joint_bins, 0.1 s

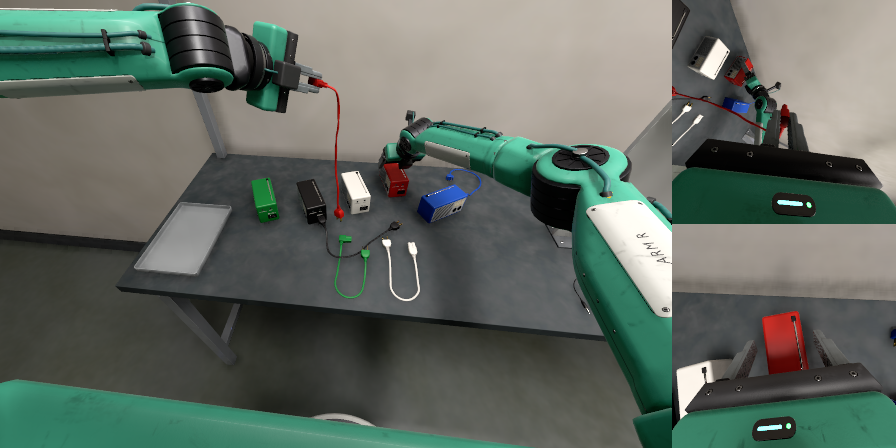R joints 88 10 -114 43 90 -39 -153, 904 -101 82, 57 14 -81, 24 -97 0, 84. L joints 123 49 -110 117 61 -35 150, 648 107 421, 75 -52 -42, 36 -22 91, 12. Torso joints 621. Camera 135 9 611, 67 7 -74, 11 -99 0

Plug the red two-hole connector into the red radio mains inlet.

125 128 128 126 126 130 128 195 128 128 128 128 128 128 128 0 128
